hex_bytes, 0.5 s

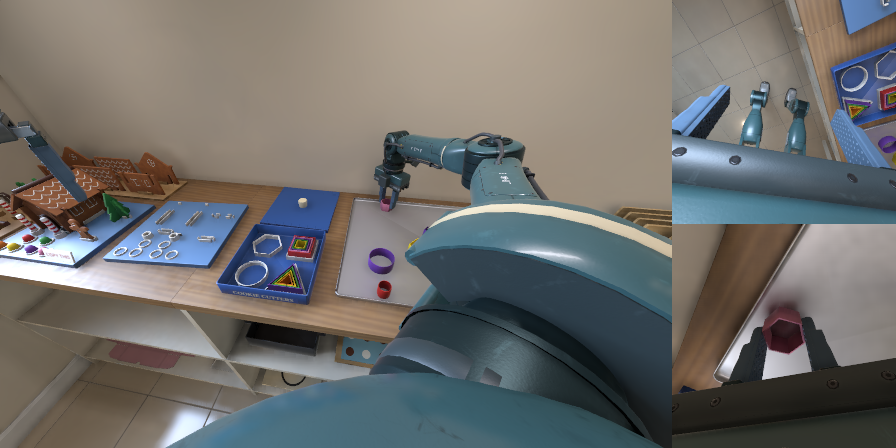R 180 447 652, 1 100 0, 62 0 -79, 38. L -385 157 211, 0 100 0, 70 0 72, 110. Base. Head -46 40. Camera 480, 0 64 77, 100 0 0

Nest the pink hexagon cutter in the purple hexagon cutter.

7F88B16497FE8047E1B01800800800800800800000800800800800800
